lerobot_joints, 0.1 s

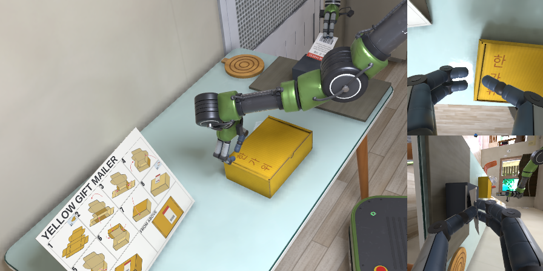R joints 64 25 48 18 -99 -147, 331 -488 135, 13 94 -31, 4 31 95, 0, tips 0 -4 142, 12 6 146, -12 6 146. L joints 1 35 46 34 -102 60, 625 169 132, 0 0 -100, -50 -87 0, 20, tips 0 19 130, 12 -18 130, -12 -18 130. Torso joints 735. Base. Camera 413 1184 1114, 21 -73 -65, -98 -15 -14
{"right_j1.pos": 64.0, "right_j2.pos": 24.7, "right_j3.pos": 47.9, "right_j4.pos": 17.6, "right_j5.pos": -99.5, "right_j6.pos": -147.3, "right_grip.pos": 0, "right_thumb_x.pos": 0.0, "right_thumb_y.pos": -4.3, "right_thumb_z.pos": 142.3, "right_index_x.pos": 11.5, "right_index_y.pos": 6.4, "right_index_z.pos": 145.9, "right_middle_x.pos": -11.5, "right_middle_y.pos": 6.2, "right_middle_z.pos": 146.1, "left_j1.pos": 1.0, "left_j2.pos": 34.9, "left_j3.pos": 45.8, "left_j4.pos": 34.3, "left_j5.pos": -101.5, "left_j6.pos": 59.7, "left_grip.pos": 16, "left_thumb_x.pos": 0.0, "left_thumb_y.pos": 19.0, "left_thumb_z.pos": 129.7, "left_index_x.pos": 11.5, "left_index_y.pos": -18.1, "left_index_z.pos": 130.5, "left_middle_x.pos": -11.5, "left_middle_y.pos": -17.9, "left_middle_z.pos": 130.4, "t1.pos": 735.0, "forward.pos": 0.0, "left.pos": 0.0, "turn_left.pos": 0.0}

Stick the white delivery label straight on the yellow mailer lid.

{"right_j1.pos": 67.7, "right_j2.pos": 29.5, "right_j3.pos": 43.1, "right_j4.pos": 15.9, "right_j5.pos": -100.6, "right_j6.pos": -150.8, "right_grip.pos": 0, "right_thumb_x.pos": 0.0, "right_thumb_y.pos": 16.8, "right_thumb_z.pos": 128.9, "right_index_x.pos": 11.5, "right_index_y.pos": -14.1, "right_index_z.pos": 135.0, "right_middle_x.pos": -11.5, "right_middle_y.pos": -14.2, "right_middle_z.pos": 134.9, "left_j1.pos": 1.0, "left_j2.pos": 34.9, "left_j3.pos": 45.8, "left_j4.pos": 34.3, "left_j5.pos": -101.5, "left_j6.pos": 59.7, "left_grip.pos": 16, "left_thumb_x.pos": 0.0, "left_thumb_y.pos": 18.4, "left_thumb_z.pos": 129.1, "left_index_x.pos": 11.5, "left_index_y.pos": -17.9, "left_index_z.pos": 130.3, "left_middle_x.pos": -11.5, "left_middle_y.pos": -17.8, "left_middle_z.pos": 130.2, "t1.pos": 735.0, "forward.pos": 0.0, "left.pos": 0.0, "turn_left.pos": 0.0}
